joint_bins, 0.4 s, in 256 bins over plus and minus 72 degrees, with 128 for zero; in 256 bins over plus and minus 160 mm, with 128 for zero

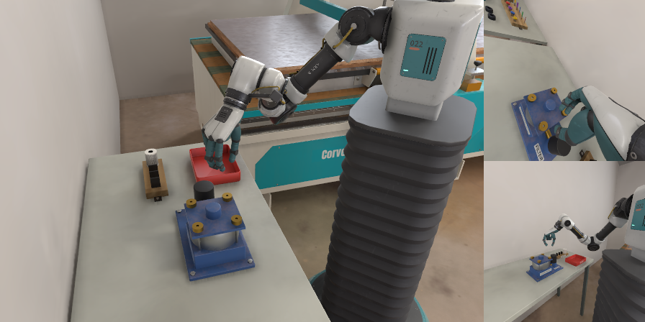R joints 11 38 126 29 -96 27, 445 -353 247, 0 0 -100, 99 -15 0, 30, tips 15 24 124, 24 69 125, 6 70 125, -10 40 66, -21 39 60. Torso joints 457. Base. Camera 1114 103 754, -72 -44 -53, -52 86 -1

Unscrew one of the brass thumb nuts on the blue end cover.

129 121 127 118 124 130 83 128 128 128 128 128 128 128 128 128 128 128 128 128 128 128 128 128 128 128
